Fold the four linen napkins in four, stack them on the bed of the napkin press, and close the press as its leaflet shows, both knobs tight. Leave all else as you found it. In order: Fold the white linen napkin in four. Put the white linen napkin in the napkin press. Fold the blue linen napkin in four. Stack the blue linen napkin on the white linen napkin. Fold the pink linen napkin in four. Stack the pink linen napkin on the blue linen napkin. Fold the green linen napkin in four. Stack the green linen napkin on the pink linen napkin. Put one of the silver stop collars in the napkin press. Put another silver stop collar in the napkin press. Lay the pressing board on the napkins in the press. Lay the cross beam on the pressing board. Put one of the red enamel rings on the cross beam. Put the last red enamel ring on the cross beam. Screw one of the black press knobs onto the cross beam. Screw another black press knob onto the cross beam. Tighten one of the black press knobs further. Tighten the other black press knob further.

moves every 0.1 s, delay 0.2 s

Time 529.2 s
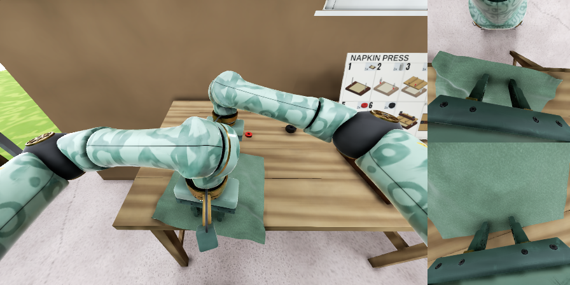C541 R505587337500600500402500519044e569540304 L495587287500600501402500519045e425548297 E497541

R500503499 L500502500
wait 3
R500502499 L500502500500500500500
hold
hold
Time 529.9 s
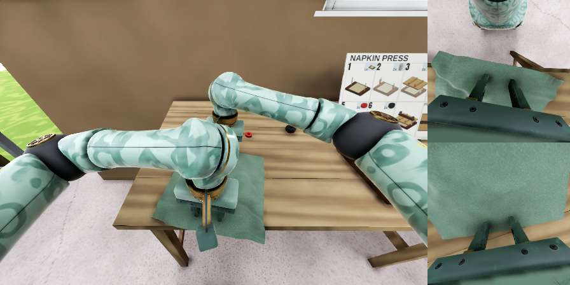C541 R505587337500600501402500519044e569541304 L495587287500600501402500519045e425549297 E497541

R500502499500500500493 L500502500500500500492
hold
hold
R500503500
R500503500499500500490 L500502499500500500490
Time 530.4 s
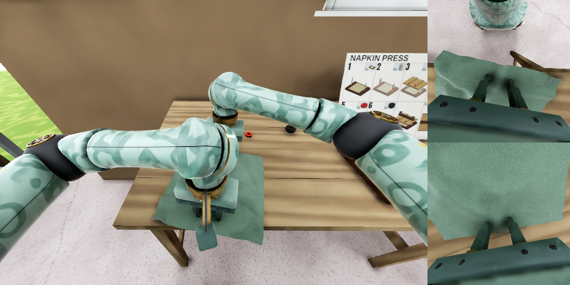C541 R505587337500600501402500519037e570541304 L495587287500600500402500519037e425549297 E497541

hold
R501502499
hold
R500503500500500500492 L500502500500500500492
hold
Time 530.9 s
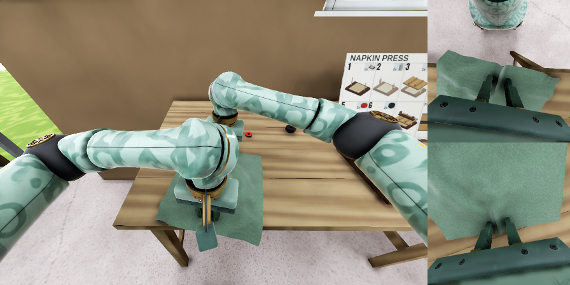C541 R505587337500600500402500519027e570541304 L495587287500600500402500519027e425549297 E497541

R500502500
hold
hold
R500503499
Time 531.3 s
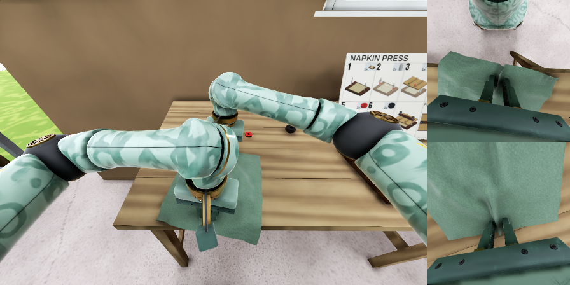C541 R505587337500600500402500519019e569541304 L495587287500600500402500519019e425549297 E497541

R500503499500500500490 L500502500500500500490
hold
hold
hold
R500502500499500500495 L500502500500500500495
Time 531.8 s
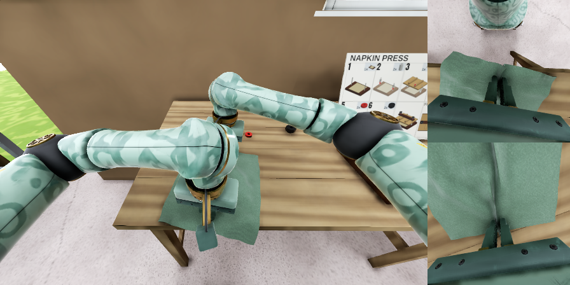C541 R505587337500600501402500519009e570541304 L495587287500600500402500519008e425549297 E497541

hold
R500503500
hold
hold
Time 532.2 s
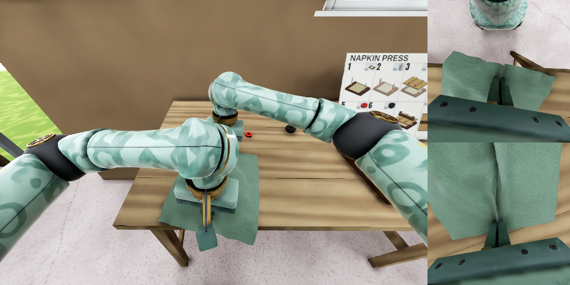C541 R505587337500600500402500519002e569541304 L495587287501600500402500519002e425549297 E497541

hold
L499503500
hold
R500502500 L500502500
hold
R500503500
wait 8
L499503500
R500502500
L500502500
R500503500
hold
hold
hold
hold
hold
hold
L499503500
hold
L500502500
hold
hold
hold
hold
hold
hold
hold
L499503500
hold
L500502500
hold
hold
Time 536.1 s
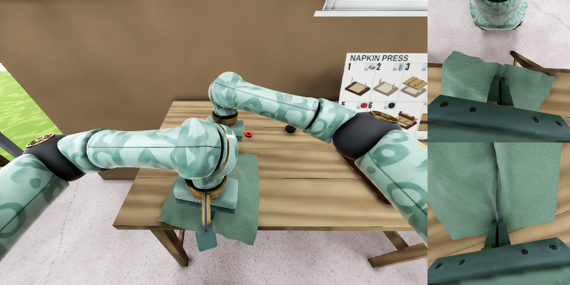C541 R505587337500600500402500519002e569541304 L495587287501600500402501519002e425549297 E497541

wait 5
L499503500
hold
hold
R500496500 L500497500
R500489500500499499500 L501490500
R500480500 L501480499500499501500
R499474499500498500500 L501474498
R499473499 L501473499500498500500
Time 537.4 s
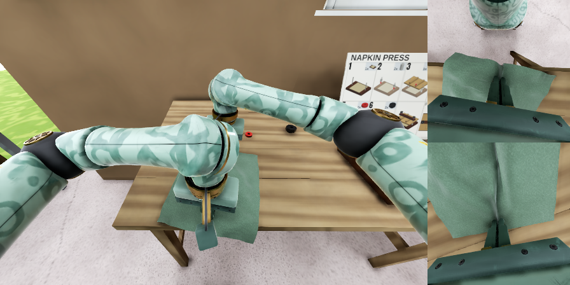C541 R505584337501600500402501518002e569537304 L496584286500600500402500518002e426543297 E497541

R498473500500498501500 L500473499
R496473500500497502500 L499472499500498500500
R493472500500497504500 L498472498500497500500e499477498
R490471500500497504500 L496472498500496500500e497477497
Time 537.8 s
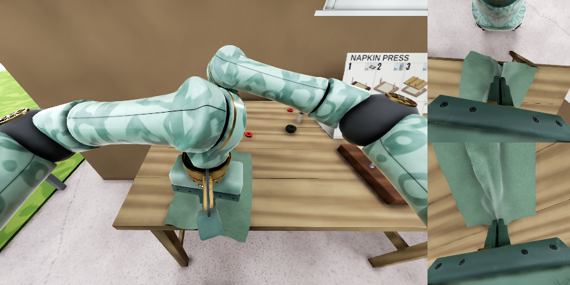C541 R504572337499600500401499515002e568530304 L496572286500600500401500516002e426532297 E497541

R487472500500497504500 L493473498500496500500e494476495
R484474499500496505500 L491474498500496500500e492478494
R483477498500496505500 L491477498500497500500
R482484499500497505500 L490484498499497501500
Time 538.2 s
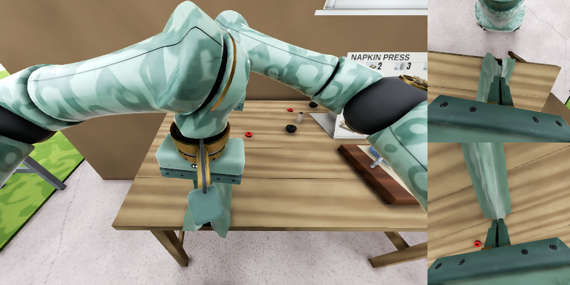C541 R499559337493600500401493510002e564523303 L493559285500600500401500510002e423521295 E497541

R481489499501496506500 L488489498499496501500
R478492499501496508500 L486493498500495500500
R476495498501496508500 L484495498500495500500
R478498498502497507500 L485497498500497500500
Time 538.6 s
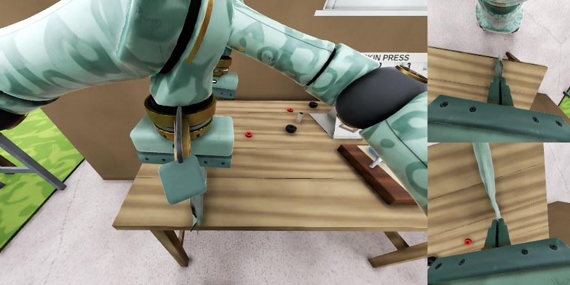C541 R491553337484599499401484504002e558523303 L488553285500600500400500504002e418516292 E497541

R483499498502498505500 L489498498500498500500
R492499499501498503500 L494499498
hold
hold
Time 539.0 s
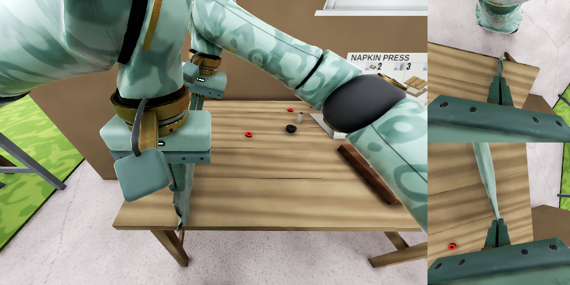C541 R482552336475597500403475500002e555525304 L483552284500600500400500500002e412515290 E497541

hold
R500499499
hold
hold
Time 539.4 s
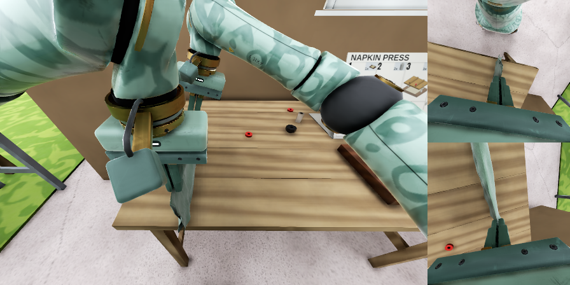C541 R482552336475597500403475499002e555525304 L482552284500600500400500500002e412515290 E497541

hold
Re504491498
Re506480496
Re506479495
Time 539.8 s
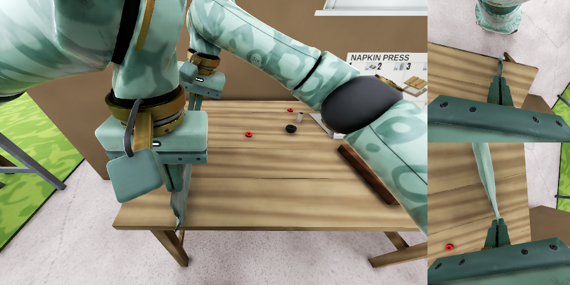C541 R482552336475597500403475499002e556524303 L482552284500600500400500500002e412515290 E497541

Re505478494
Re503476493
Re501476492
Re500484494
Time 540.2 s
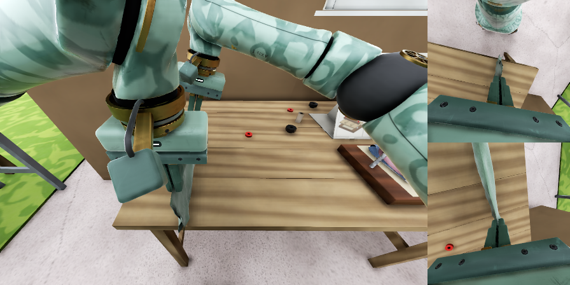C541 R482552336475597500403475499002e558513301 L482552284500600500400500500002e412515290 E497541

hold
hold
hold
hold
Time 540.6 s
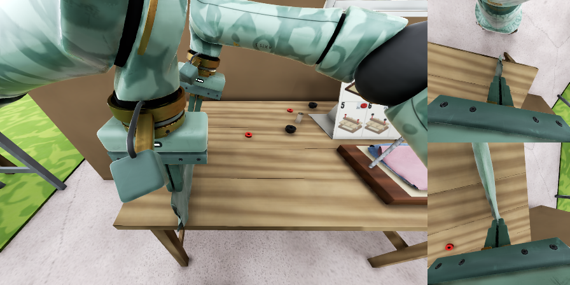C541 R482552336475597500403475499002e558510300 L482552284500600500400500500002e412516291 E497541

hold
hold
hold
hold
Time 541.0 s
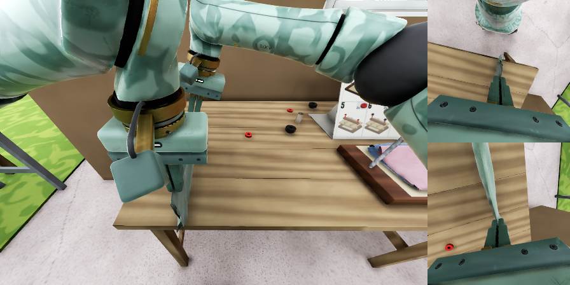C541 R482552336475597500403475499002e558510300 L482552284500600500400500500002e412516290 E497541

hold
R504503499500501501500 L504503500500499501500
R508508499500501502500 L508508500500499503500
R512513500500500504500 L512513499501500504500
R515516500500500505500 L514516499501500505500
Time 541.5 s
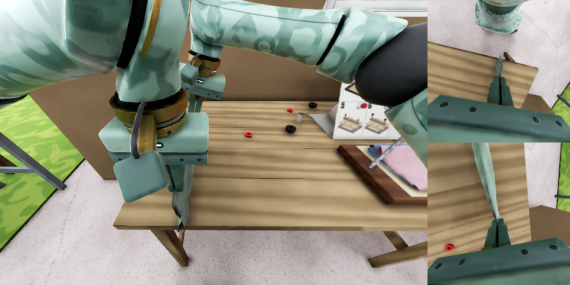C541 R483554336474597500403474500002e561511300 L484554285499600500400499499002e415516291 E497541

R516517499500500505500e527511501 L516517499500500506500
R516517499500500505500 L517517499500500506500
R517517499499500505500 L517517500500500506500
R517517499500500505500 L517516500500500506500
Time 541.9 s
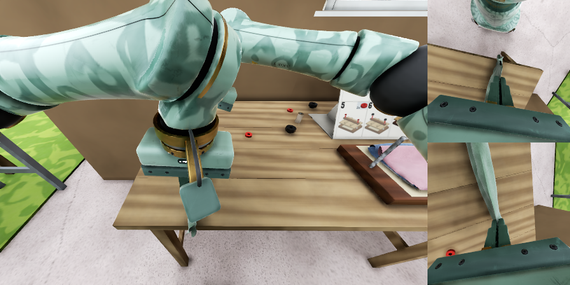C541 R489560336467594500406467500002e572516301 L490561284490599500401490499002e426517294 E497541

R517517499500500505500 L517516499500500506500
R517516499500500505500 L517516499501500506500
R518516499500500505500 L517516500501500506500
R518516499500500505500 L517516500500500506500
